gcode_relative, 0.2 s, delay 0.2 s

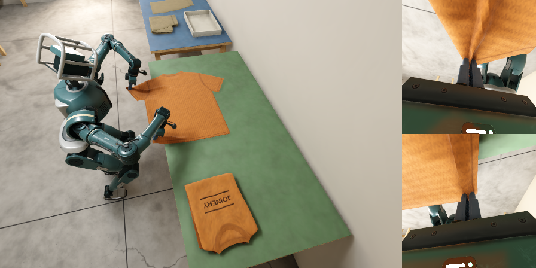R 379 -225 843, -35 0 -94, 0 -100 0, 4. L 269 247 850, -36 1 -93, -2 -100 -1, 4. Base. Camera 405 -1059 1943, 18 58 -80, 97 -26 3

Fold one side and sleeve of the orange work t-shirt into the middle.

T1 G91 G1 X0.0 Y0.0 Z0.0 A0.0 B0.0 C0.0 S2.1
T2 G91 G1 X-0.3 Y-0.3 Z-0.1 A0.0 B0.0 C0.0 S2.0
